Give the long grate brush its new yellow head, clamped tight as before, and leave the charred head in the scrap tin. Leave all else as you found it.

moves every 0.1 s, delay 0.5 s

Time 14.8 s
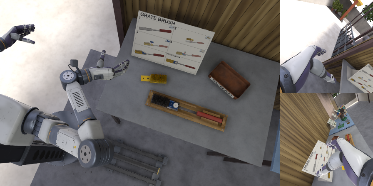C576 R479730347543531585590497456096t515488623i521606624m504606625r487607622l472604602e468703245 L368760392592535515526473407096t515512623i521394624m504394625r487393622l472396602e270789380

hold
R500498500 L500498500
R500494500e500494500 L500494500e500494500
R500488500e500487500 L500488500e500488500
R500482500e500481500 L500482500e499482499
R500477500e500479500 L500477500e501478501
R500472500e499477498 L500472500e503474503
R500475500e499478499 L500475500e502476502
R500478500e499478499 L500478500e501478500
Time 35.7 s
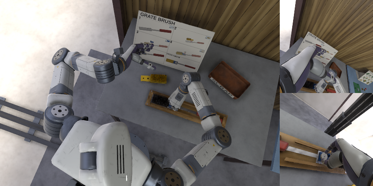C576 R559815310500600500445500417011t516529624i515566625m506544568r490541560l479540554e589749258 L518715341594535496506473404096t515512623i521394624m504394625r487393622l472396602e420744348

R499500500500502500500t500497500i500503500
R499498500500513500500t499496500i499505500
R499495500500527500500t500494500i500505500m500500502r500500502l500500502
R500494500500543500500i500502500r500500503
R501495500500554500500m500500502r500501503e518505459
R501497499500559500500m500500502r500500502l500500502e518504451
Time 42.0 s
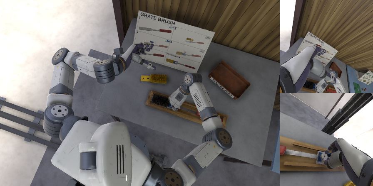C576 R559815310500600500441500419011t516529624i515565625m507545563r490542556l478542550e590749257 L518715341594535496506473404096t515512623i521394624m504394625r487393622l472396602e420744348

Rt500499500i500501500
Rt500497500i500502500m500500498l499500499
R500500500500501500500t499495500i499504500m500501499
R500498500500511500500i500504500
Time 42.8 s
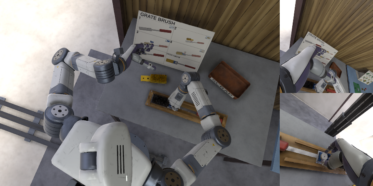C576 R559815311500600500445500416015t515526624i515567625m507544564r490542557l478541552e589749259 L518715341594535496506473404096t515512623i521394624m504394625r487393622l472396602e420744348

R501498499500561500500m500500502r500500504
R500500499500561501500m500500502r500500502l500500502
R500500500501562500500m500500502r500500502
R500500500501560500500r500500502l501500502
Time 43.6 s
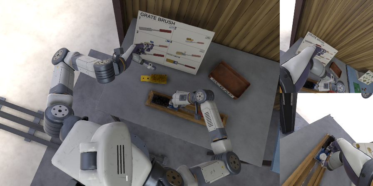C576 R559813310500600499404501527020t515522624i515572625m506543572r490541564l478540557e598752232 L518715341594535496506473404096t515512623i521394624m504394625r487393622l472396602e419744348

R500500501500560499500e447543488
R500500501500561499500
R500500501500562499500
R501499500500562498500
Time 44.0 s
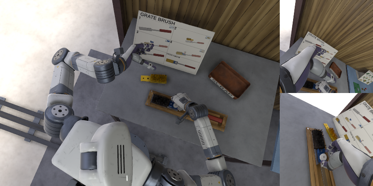C576 R558813310499600499453500588021t515522624i515572625m506543574r490540566l479540559e594760213 L518715341594535496506473404096t515512623i521394624m504394625r487393622l472396602e419744348

R500499500499562498500e437526536
R500500500499562498500e445516544
R500500501499562498500
R499501501499556499500e453503547
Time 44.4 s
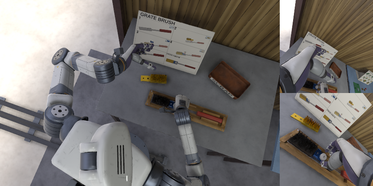C576 R559813311498600500534501594021t515522624i515572625m506543574r490540566l478539560e573777207 L518715341594535496506473404096t515512623i521394624m504394625r487393622l472396602e419744348

R498503500499546499500
R499504500499531499500e485497527
R499505500e497497513
R500505500499504500500e501499503
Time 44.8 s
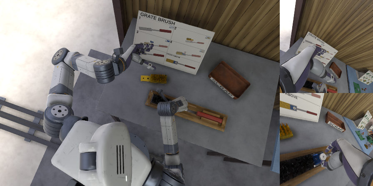C576 R559813310499600501593501536021t515522624i515572625m506543574r490540566l478539560e548788219 L518715341594535496506473404096t515512623i521394624m504394625r487393622l472396602e420744348

hold
hold
hold
hold
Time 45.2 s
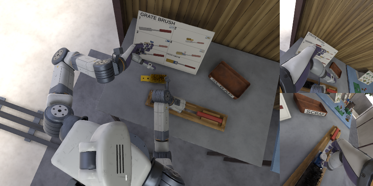C576 R559814311500600501598500480021t515522624i515572625m506543574r490540566l478539560e534789235 L518715341594535496506472404096t515512623i521394624m504394625r487393622l472396602e420744348

Rt500504500i500495500
hold
Ri500495500
R500500500500498500500t500504500i500499500
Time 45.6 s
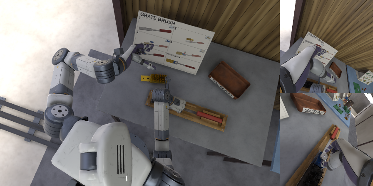C576 R559815311500600500598500478021t515522624i515572625m506543574r490540566l478539560e534788236 L518715341594535496506473404096t515512623i521394624m504394625r487393622l472396602e420744348

R500500500500487500500
R500500500500473500500t500504500
R501500499500457500500t500502500i501494499e535501463
R501501499500446500500t500507498i501489497m500500498r500501498l500501498
R501500499500440500500t501512496i502485496m500500497r500500497l501500497e558489452
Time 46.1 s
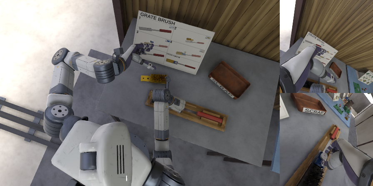C576 R559815311500600500598500479016t515525624i515568626m506543574r490540566l478539560e534788236 L518715341594535496506473404096t515512623i521394624m504394625r487393622l472396602e420744348

R500500499501439501500t500513496m500500497r500500497l501501497
R500500500501438501500m500500497r500500497l501501497
R500500500501438501500m500500497r500500497
R500500500500439501500i502487496m500500497r500500497l500500498
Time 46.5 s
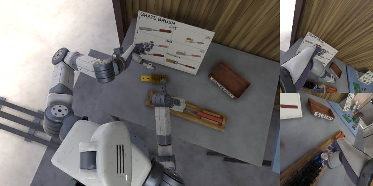C576 R558815311500600499599500513013t516528624i515568626m506544574r490540566l478539560e541789228 L518715341594535496506472404096t515512623i521394624m504394625r487393622l472396602e419744348

R500500499500440501500m500500497r500500497l500500498
R501500500501442501500
R501500500501446502500i502486496m500500497r500501497l500501498
R500500500500448502500e536460528
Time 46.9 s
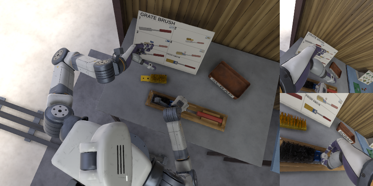C576 R559815311500600499556501583011t517529624i515565625m506544571r490540562l479540556e565782211 L518715341594535496506473404096t515512623i521394624m504394625r487393622l472396602e419744348

R501500500500448501500m500500497l500501498e528466536
R502500500500447501500i502487497m500501498r499501499l500501499
R501500500500443501500
R500500500500440501500
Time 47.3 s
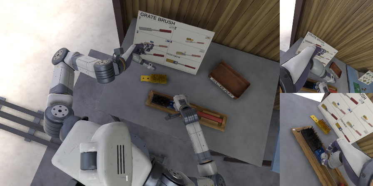C576 R558815310501600499475501597011t516529624i515565625m507544567r491540559l479540553e589765209 L518715341594535496506473404096t515512623i521394624m504394625r487393622l472396602e419744348

R500500501499439501500i502486496r500502499
R500500501499438500500
R500501501499439500500
R500500500499442500500e483489549
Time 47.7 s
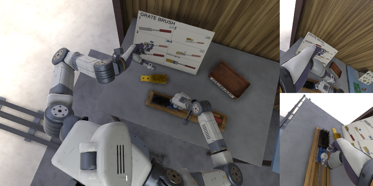C576 R559815310501600500417501555011t516529624i515566625m507544564r490541557l478542551e599753222 L518715341594535496506473404096t515512623i521394624m504394625r487393622l472396602e420744348

R500500500499453499500
R500500500499466499500
R500501500499482499500
hold
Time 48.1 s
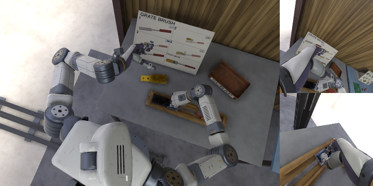C576 R559815310500600501403500474011t516529624i515565625m507545563r490543556l478542551e595752242 L518715341594535496506473404096t515512623i521394624m504394625r487393622l472396602e420744348

R500501500500499500500
hold
hold
Rt499510498i502488497
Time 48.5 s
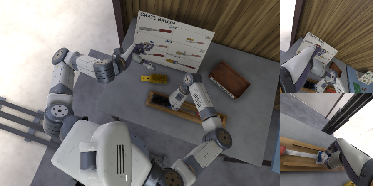C576 R559815310500600500441500419011t517529624i515565625m507545563r490543556l478542551e590749257 L518715341594535496506473404096t515512623i521394624m504394625r487393622l472396602e420744348

Rt499504499i501495499
Rt500499500i500501500
R500500500500502500500t500498500i500503500
R500497500500513500500t500496500i500505500
R500494500500527500500
R500494500500543500500i500503500m500500502r500499501l500499501
R500495500500554500500t499498500m500499505r500499502l500500503e518505458
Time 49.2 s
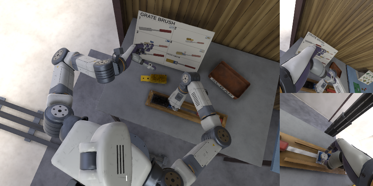C576 R559815310500600500445500416012t516528624i515565625m507545563r490543556l478542551e589749258 L518715341594535496506473404096t515512623i521394624m504394625r487393622l472396602e419744348

R501498499500560500500i500501500m500500506r500498506l500499504
R501498500500561500500m500500506r500499504l501497504
R500500500501561500500t499499500m500500506r500498506l501498505
R500500500501561500500m500500502r500499505
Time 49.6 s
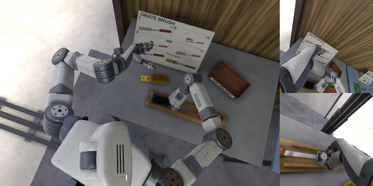C576 R559814311500600500431500428018t516525624i515570625m507545563r490543556l478542551e591749255 L518715341594535496506472404096t515512623i521394624m504394625r487393622l472396602e419744348

R499500499501560500500m500500502e502505450
R498499500501559500500r500500502l500500501e485523452
R498499501502557500500l500500501e465543457
R500500500501556500500m500500501e457547466
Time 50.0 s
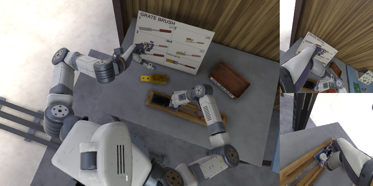C576 R559813310501600499400501499020t516523624i515572625m507544570r490541561l478540555e597752237 L518715341594535496506473404096t515512623i521394624m504394625r487393622l472396602e419744348

R501500500501557499500
R501500501500559499500
R500500501500562499500
R500500501500562498500
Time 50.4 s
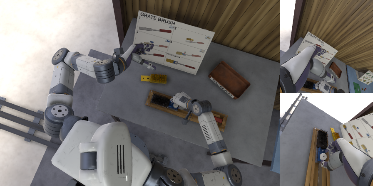C576 R559813310500600498433501574021t515522624i515572625m507544573r490540565l479539559e597756217 L518715341594535496506473404096t515512623i521394624m504394625r487393622l472396602e419744348

R500499500500561498500
R499499500499562498500e434525537
R499500500499562499500e442516545
R499500501499561499500
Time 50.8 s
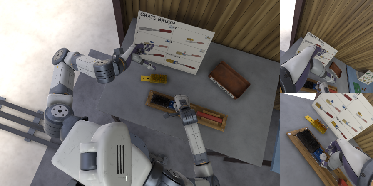C576 R559813310499600499506501600021t515522624i515572625m507544574r490540566l478539559e579773207 L518715341594535496506473404096t515512623i521394624m504394625r487393622l472396602e420744348

R500502501499553499500
R498503501498543499500e471497538
R499505500498527499500
R500505500499512499500
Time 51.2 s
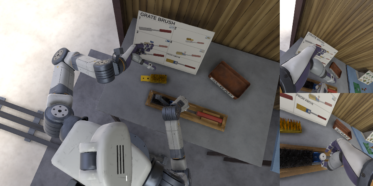C576 R559813310499600500581501559021t515522624i515572625m507544574r490540566l478539559e553787216 L518715341594535496506473404096t515512623i521394624m504394625r487393622l472396602e420744348

R500505499e501500502
hold
R500500500500500500500
Rt500499501
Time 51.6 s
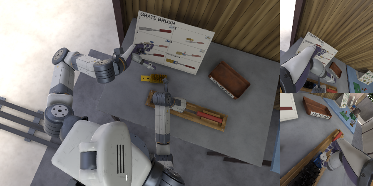C576 R559813311499600501599501489021t515522624i515572625m507544574r490540566l478539559e535789233 L518715341594535496506473404096t515512623i521394624m504394625r487393622l472396602e420744348

hold
Rt500504500i500495500
Rt500505500
Rt500505500i500495500
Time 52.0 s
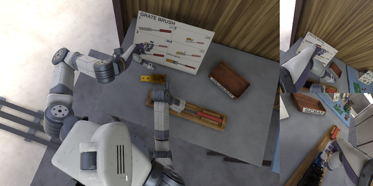C576 R559815310500600500598500479021t515522624i515572625m507544574r490540566l478539559e534788235 L518715341594535496506473404096t515512623i521394624m504394625r487393622l472396602e420744348

Rt500505500i500495500
R500500500500496500500t500501500i500498500
R500500500500484500500t501506498i501494498m500500499r500500499l501500499
R500501500500470500500t501512497i502488497m500500497r500500497l501500497
R500501500500455500500t501514496i502486496e537500462
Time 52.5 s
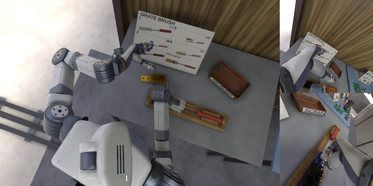C576 R559815310500600500598500479016t515525624i515568626m507544574r490540566l478539559e534788235 L518715341594535496506473404096t515512623i521394624m504394625r487393622l472396602e420744348

R500500500500444500500m500500497r500500497l501500497
R501500499500439500500t500514496i502486496m500500497r500500497
R501500500500439501500m500500497r500500497l500500498e563478459
R500500500500439501500m500500497r500500497l500500498
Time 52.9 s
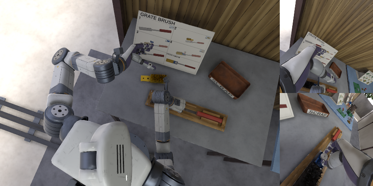C576 R559815311500600500600500493013t515527624i515566625m507544573r490540565l479539559e536789233 L518715341594535496506472404096t515512623i521394624m504394625r487393622l472396602e420744348

R500500500501438501500m500500497r500500497l500500498
R500500500501439501500
R501500500500440502500t499513497m500500497r500501498l500501498
R501500500500444502500
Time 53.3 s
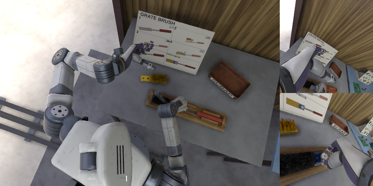C576 R559815311501600499569500572011t517528624i515565625m507544569r490540561l479539555e560785214 L518715341594535496506473404096t515512623i521394624m504394625r487393622l472396602e420744348

R501500500500448502500
R500500500500449501500m500501498r499501499l500501499e533462529
R501501500500447501500e525468537
R502501500500446501500
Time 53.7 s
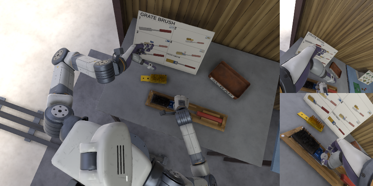C576 R558815310501600499501501600011t516529624i515565625m507544566r491540558l479539553e580773208 L518715341594535496506473404096t515512623i521394624m504394625r487393622l472396602e419744348

R501501501500442501500r500502499l500501500
R500501501499440501500
R500500501499439501500
R500500501499439500500
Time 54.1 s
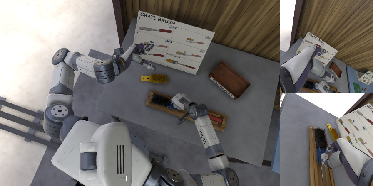C576 R558815310501600500432501574012t515528624i515565625m507545563r490541557l478541551e597757215 L518715341594535496506473404096t515512623i521394624m504394625r487393622l472396602e420744348

R500501501499438500500
R500500501499444500500
R500500500499454499500e486491536
R500500500499469499500
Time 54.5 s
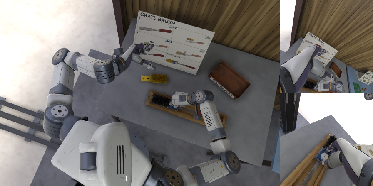C576 R559815310500600500400500502012t516529624i515565625m507545562r490543556l478542551e598753233 L518715341594535496506473404096t515512623i521394624m504394625r487393622l472396602e420744348

R500500500499485499500
hold
hold
R500501500500500500500t499510497i502489497
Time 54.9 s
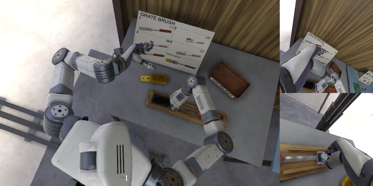C576 R559815310499600501430500429012t516529624i515565625m507545562r490543556l478542551e591750253 L518715341594535496506473404096t515512623i521394624m504394625r487393622l472396602e420744348

Rt500503499i501496499
Rt500499500i500501500
R500500500500502500500t500497500i500503500
R500497500500513500500t500495500i500505500
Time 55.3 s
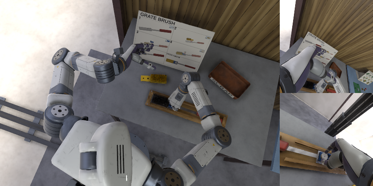C576 R559815310500600500445500416012t516528624i515565625m507545562r490543556l478542551e589748259 L518715341594535496506473404096t515512623i521394624m504394625r487393622l472396602e420744348

R500494500500527500500t500494500i500506500m500499505r500498504l501498503
R500494500500543500500t500497500i500503500m500498507r500499503l500499503
R500495500500554500500m499499508r500498507l500498505e518505458
R501498499500560500500m499500506l500499503e519505449
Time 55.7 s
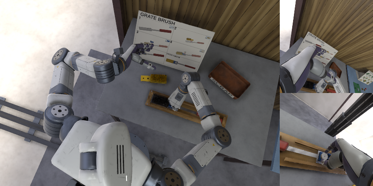C576 R559815310500600500445500416014t516527624i515567625m507545562r490543556l478542551e589749259 L518715341594535496506473404096t515512623i521394624m504394625r487393622l472396602e420744348

R501499499501561500500m500500505r500500504
R500500499501561500500m500500502r500500502l501500502
R500499500501561500500m500500502r500500502
R499499500501559501500e501506451
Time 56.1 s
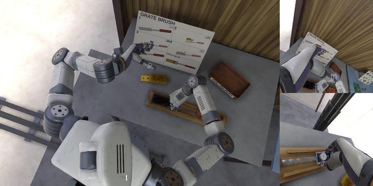C576 R559813311501600500414500449021t516522624i515572625m507543568r490542559l478541554e592750252 L518715341594535496506472404096t515512623i521394624m504394625r487393622l472396602e419744348

R498499500501558501500r500500501l500500502e485524453
R498500501501557500500e465543457
R499500500501556499500e457546467
R500500500501558499500
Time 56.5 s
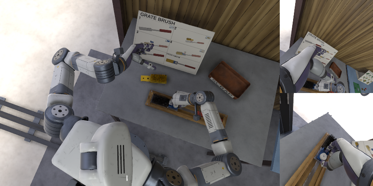C576 R559813310501600499405501531021t516522624i515572625m506543573r490541564l479540557e599752231 L518715341594535496506473404096t515512623i521394624m504394625r487393622l472396602e420744348

R501500501501560499500
R501500501500561499500
R500500501500561498500t499500500
R499500501499562498500
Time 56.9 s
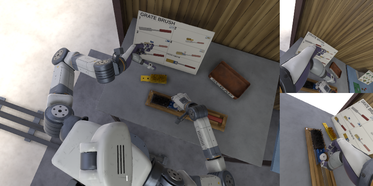C576 R558812310499600499457501590021t516522624i515572625m506543574r490541566l479540559e593761213 L518715341594535496506473404096t515512623i521394624m504394625r487393622l472396602e420744348

R499500500499561499500e434525537
R499500500499561499500e444515544
R500499500499562498500
R500501501499554498500
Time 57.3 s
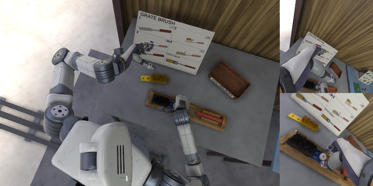C576 R559813310498600500538501592021t516522624i515572625m506543574r490541566l479540560e573778207 L518715341594535496506473404096t515512623i521394624m504394625r487393622l472396602e420744348

R498504501499543499500e471498538
R498505500499527499500e489497523
R500505500499512500500
R501504499
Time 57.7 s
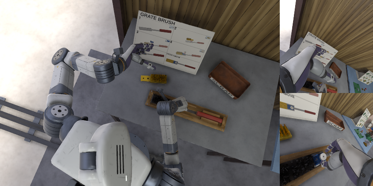C576 R559813310499600501595501531021t515522624i515572625m506543574r490541566l479540560e547788220 L518715341594535496506473404096t515512623i521394624m504394625r487393622l472396602e420744348

hold
hold
hold
Rt500505500i499495500
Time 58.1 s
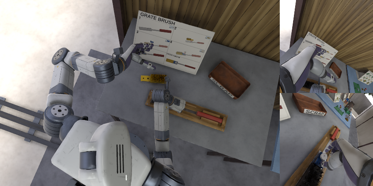C576 R559814311500600501598500479021t515522624i515572625m506543574r490541566l479540560e535789235 L518715341594535496506472404096t515512623i521394624m504394625r487393622l472396602e420744348

hold
Ri500495500
R500501500500498500500t500504500i500494500
R500500500500487500500t500499500i501494500
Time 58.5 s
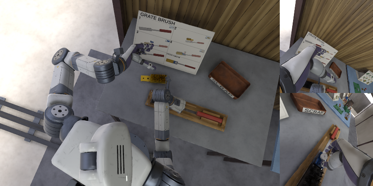C576 R559815310500600500598500479021t515522624i515572625m506543574r490541566l479540560e535788235 L518715341594535496506473404096t515512623i521394624m504394625r487393622l472396602e420744348

R500500500500473500500t500502499i500497499
R500501500500457500500t500508498i501492497m500500498r500500499l500500499e535500464
R500501500500446500500t501513497i502488496m500500497r500500497l501500497
R500500500500440500500t500508499i501492498m500500497
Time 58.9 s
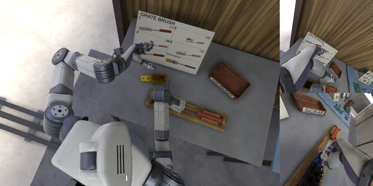C576 R559815310500600500598500479015t515526624i515567626m506543574r490541566l479540560e535788235 L518715341594535496506473404096t515512623i521394624m504394625r487393622l472396602e420744348

R500500500501439501500t500509498i501492498m500500497r500500497l501500497e562481458
R500500500501438501500t500510498i502490498m500500497r500500497
R500500500500439501500t501511497i502488497m500500497l500500498
R499500500500439501500t500512497i502487496m500500497r500500497l500500498
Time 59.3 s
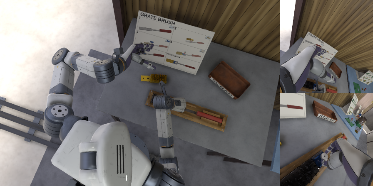C576 R559815311500600499597500523013t515526624i515565625m506543573r490541565l478540559e542789227 L518715341594535496506473404096t515512623i521394624m504394625r487393622l472396602e420744348

R499500500500440501500t501513497i502486496m500500497l500500498
R500500500501443502500m500500497r500501497l500501498
R501500500501447502500m500500497l500501498
R500500500500449502500l500501498e535460528
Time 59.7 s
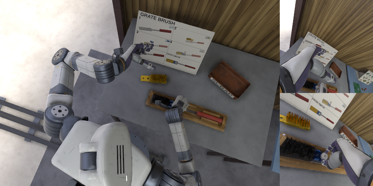C576 R559815311501600499546500589012t515527624i515566625m506544569r490540561l479540555e566782211 L518715341594535496506473404096t515512623i521394624m504394625r487393622l472396602e420744348

R501500500500449501500m500501498r499501499e527466535
R502500500499449501500
R501500500500445501500
R500500500500441501500t501512497r500501499l500501499
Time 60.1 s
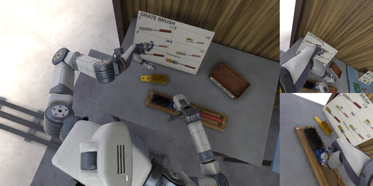C576 R559815310501600500466501594012t515528624i515565625m507544566r490541558l479540553e589765209 L518715341594535496506473404096t515512623i521394624m504394625r487393622l472396602e420744348

R500500500500438501500
R500500500499438500500
R500500500499439500500
R500500500500442499500e484489549
